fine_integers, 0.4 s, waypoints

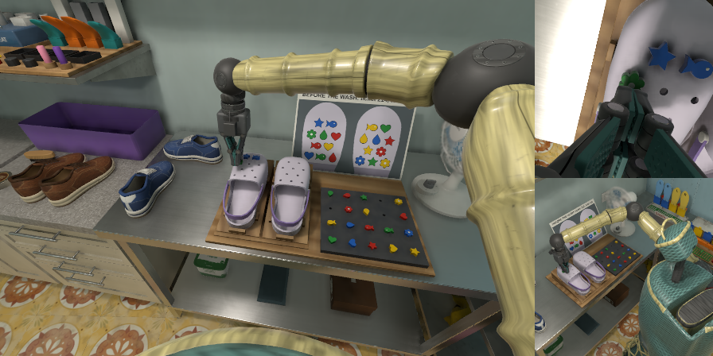R 624 343 176, -10 -3 -99, 23 -97 0, 0. Base. Camera 127 32 614, 68 29 -67, 39 -92 0
62370,34264,17576,31027,3648,-1665,0,0,0,0

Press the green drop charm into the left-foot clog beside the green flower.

62653,33403,17854,31088,3588,-1253,0,-7,0,2
